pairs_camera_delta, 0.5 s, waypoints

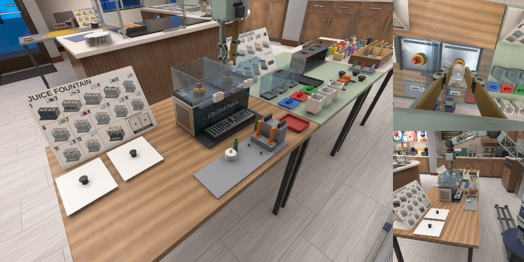R 141 -308 868, 7 80 59, 79 -41 46, 41. Base. Camera 558, -6 -79 -61

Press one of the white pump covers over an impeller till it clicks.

position x=+0 y=+11 z=+13 rotation rx=+1.0 ry=-0.2 rz=+0.2 grip=-11 | base forward=+0 left=+0 turn_left=+0.0
